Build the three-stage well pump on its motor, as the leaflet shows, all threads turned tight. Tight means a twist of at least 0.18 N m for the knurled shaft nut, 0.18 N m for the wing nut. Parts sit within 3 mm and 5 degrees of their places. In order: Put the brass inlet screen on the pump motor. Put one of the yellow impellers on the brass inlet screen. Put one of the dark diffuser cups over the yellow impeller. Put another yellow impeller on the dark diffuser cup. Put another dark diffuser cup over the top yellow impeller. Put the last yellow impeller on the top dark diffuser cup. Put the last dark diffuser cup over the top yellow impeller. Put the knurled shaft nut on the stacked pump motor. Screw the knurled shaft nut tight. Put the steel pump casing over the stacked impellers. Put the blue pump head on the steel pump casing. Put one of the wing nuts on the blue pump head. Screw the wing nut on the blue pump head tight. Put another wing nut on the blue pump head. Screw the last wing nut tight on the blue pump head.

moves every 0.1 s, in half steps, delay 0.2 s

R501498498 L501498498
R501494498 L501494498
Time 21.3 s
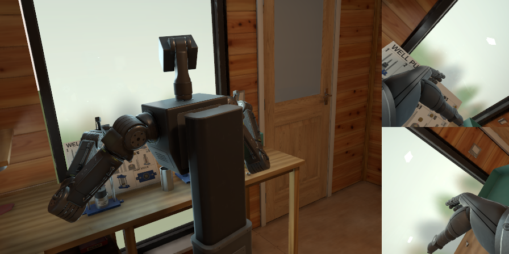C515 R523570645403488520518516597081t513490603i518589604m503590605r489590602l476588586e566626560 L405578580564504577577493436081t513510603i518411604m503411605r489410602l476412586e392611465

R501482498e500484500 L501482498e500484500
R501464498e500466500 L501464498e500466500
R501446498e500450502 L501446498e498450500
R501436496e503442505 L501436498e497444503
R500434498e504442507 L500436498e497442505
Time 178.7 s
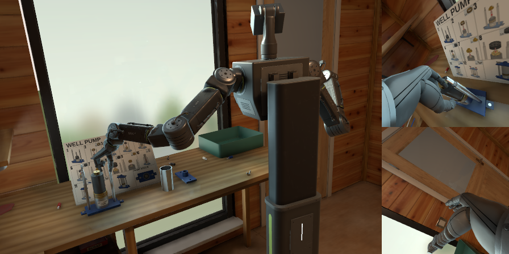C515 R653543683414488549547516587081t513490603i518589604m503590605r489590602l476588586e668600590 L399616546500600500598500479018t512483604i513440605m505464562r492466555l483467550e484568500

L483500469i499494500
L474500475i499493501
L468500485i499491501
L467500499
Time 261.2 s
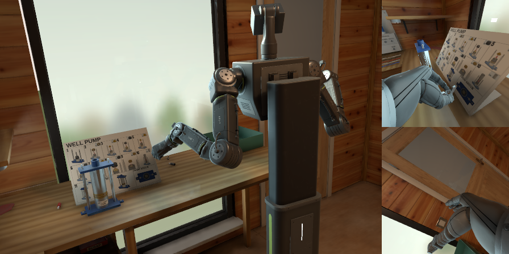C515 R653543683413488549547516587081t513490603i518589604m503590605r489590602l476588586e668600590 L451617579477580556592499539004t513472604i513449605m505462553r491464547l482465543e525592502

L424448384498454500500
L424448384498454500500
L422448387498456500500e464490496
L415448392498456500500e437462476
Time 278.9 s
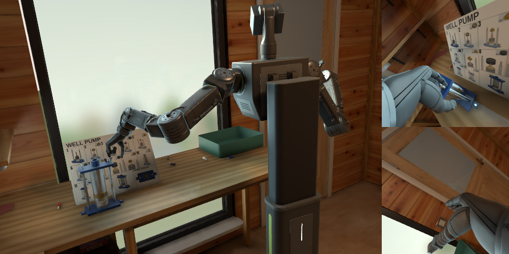C515 R653543683414488549547516587081t513490603i518589604m503590605r489590602l476588586e668600590 L410606557500600500600500506021t513484604i513437606m506463562r492467555l482466549e481562499

L501500467
L489500470i499501499
L481500474
L473500482i498498499
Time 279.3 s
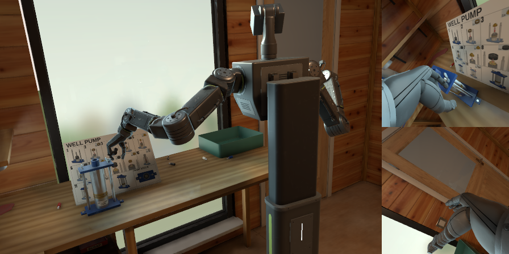C515 R653543683414488549547516587081t513490603i518589604m503590605r489590602l476588586e668600590 L411606552500600501600500506019t513484604i514442605m506463562r492467555l482466549e485562496

L469500491i498496500
L467500501i498494501
L470502511i499493501
L476502520i499492501
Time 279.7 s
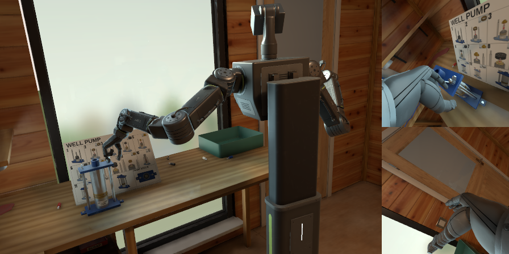C515 R653543683413488549547516587081t513490603i518589604m503590605r489590602l476588586e668600590 L407605549500600500600500506018t513484604i513443604m506463562r492467555l482466549e485562496

L484502526
L492500527i500494500
L502498524i500496500
L509498521i501498500
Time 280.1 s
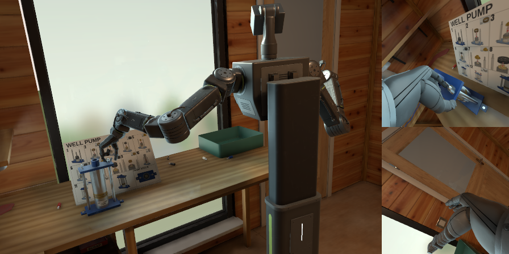C515 R653543683413488549547516587081t513490603i518589604m503590605r489590602l476588586e668600590 L403606552500600500600500507022t513484604i511436605m506463562r492467555l482466549e480562500

L513498520i501499501e495494503
L514498517i502501501
L516498517i502503500
L518500514i502505500
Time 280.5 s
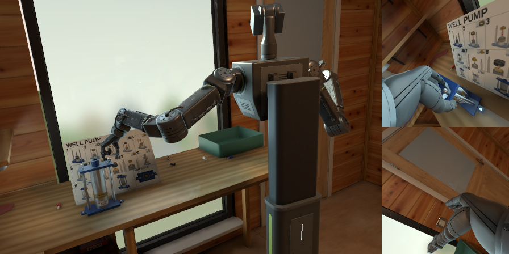C515 R653543683413488549547515587081t513490603i518589604m503590605r489590602l476588586e668599590 L405606555500600500600500507024t513484604i511432606m506463562r492467555l482466549e479561500

L522500513i502507500
L525498511i503510500
L529498510i503512499
L532498505i504516499
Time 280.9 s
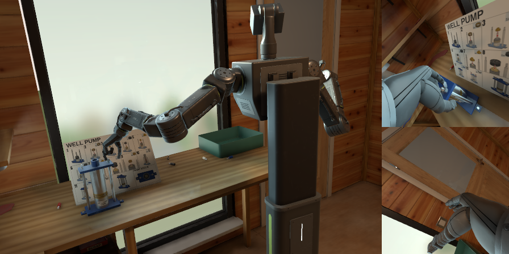C515 R652543683413488549547515587081t513490603i518589604m503590605r489590602l476588586e668599590 L407606557500600500600500507026t513484604i511427606m506463562r492467555l482466549e480561500

L533498501i504520499
L529498499i504524499
Li503528498
Li503532497
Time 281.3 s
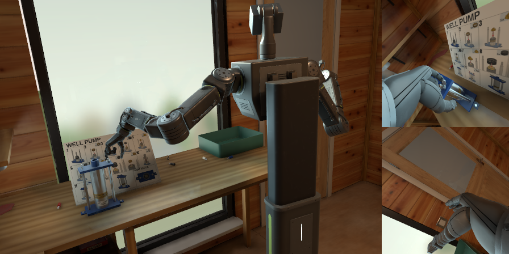C515 R652543683413488549547515587081t513490603i518589604m503590605r489590602l476588586e668599590 L410606557500600501600500507029t513484604i513421605m506463562r492467555l482466549e482562499

Li503536495
Li503538494
Li503541493
Li503542491
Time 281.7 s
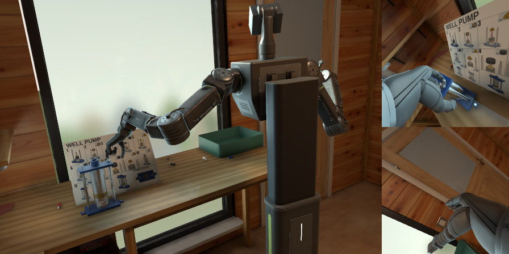C515 R652543683413488549547515587081t513490603i518589604m503590605r489590602l476588586e668599590 L410606557500600500600500507029t513484604i513422605m506463562r492467555l482466549e482562499

L521498501i503543490
L526498504
L527498502
Li506542491
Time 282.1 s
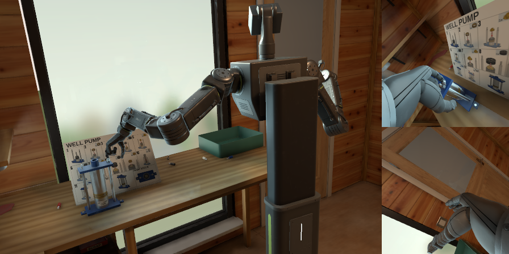C515 R652543683413488549547515587081t513490603i518589604m503590605r489590602l476588586e668599590 L410606557500600501600500507028t513484604i511423605m506463562r492467555l482466549e482562499

L526496498
hold
hold
hold
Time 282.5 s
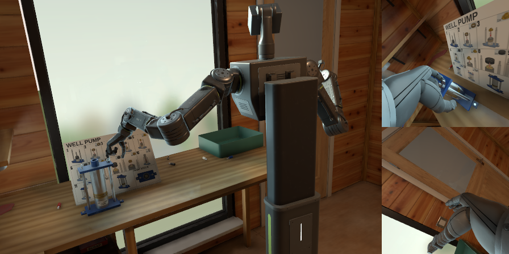C515 R652543683413488549547515587081t513490603i518589604m503590605r489590602l476588586e668599590 L410606557500600501600500507029t513484604i513421605m505463562r492467555l482466549e482563498

hold
hold
hold
hold
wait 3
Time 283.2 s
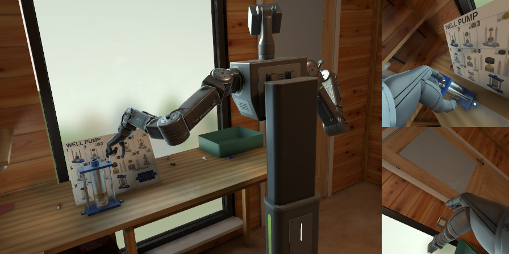C515 R652543683413488549547515587081t513490603i518589604m503590605r489590602l476588586e668599590 L410606557500600500600500507029t513484604i513421605m506463562r492467555l482466549e482562498

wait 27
Li503545491
hold
hold
hold
hold
hold
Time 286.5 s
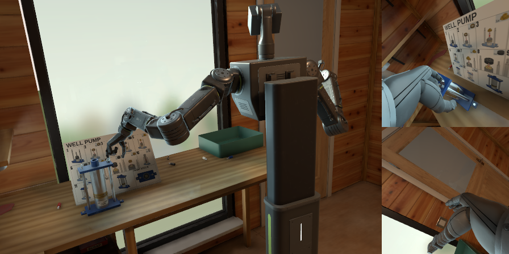C515 R652543684413488549547515587081t513490603i518589604m503590605r489590602l476588586e668599590 L410606558500600501600500506029t513484604i509421604m506463562r492467555l482466549e482562498

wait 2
L513496501
L505496505
L499496504
L495498503
L492498502
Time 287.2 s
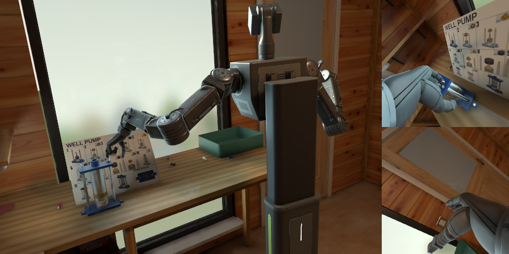C515 R652543683413488549547515587081t513490603i518589604m503590605r489590602l476588586e668599590 L410606558500600501600500506028t513484604i510423605m506463562r492467555l482466549e482562499

L492498500e489492505
L493498497
L497494495i505530490
L501476496
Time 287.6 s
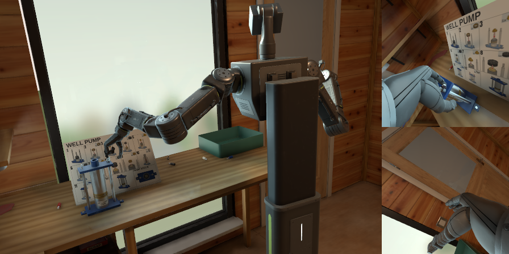C515 R652543683413488549547515587081t513490603i518589604m503590605r489590602l476588586e668599590 L407606558500600500600500507022t513484604i511435605m506463562r492467555l482466549e480562500

L510460498t500499500i502514496l501501501
L535454508502502501500t500498500i501505499
L564462518506506501500t500493499i501506499m500500499r500499499l501500499
L591486530513508501500t499499500i499492502m499500500r500499500l500500501e537516475
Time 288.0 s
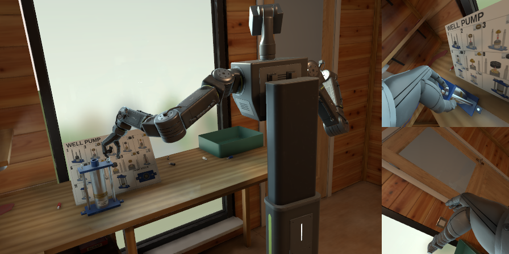C515 R652543683413488549547515587081t513490603i518589604m503590605r489590602l476588586e668600590 L405604557500600501600499507018t513484604i512442604m506463562r492467555l482467549e479561500

L607510543516510500500i499492502l500500501e545522473
L615526553518510500500m500500501r500500501l500500501e548526476
L617534563520512497500e545532483
L619538571520514497500i500499500e539534491
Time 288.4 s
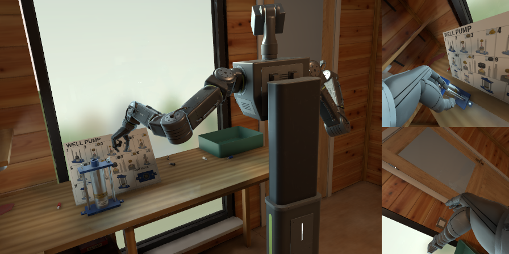C515 R653543683414488549547516587081t513490603i518589604m503590605r489590602l476588586e668600590 L420601563499600507600501502016t512481604i513441605m505463562r492466555l482467550e486564496

L616540576522514497500i500499500e533536499
L611540581522514497500e526538506
L606544586524514496500e520542514
L599546592524514496500e514546524
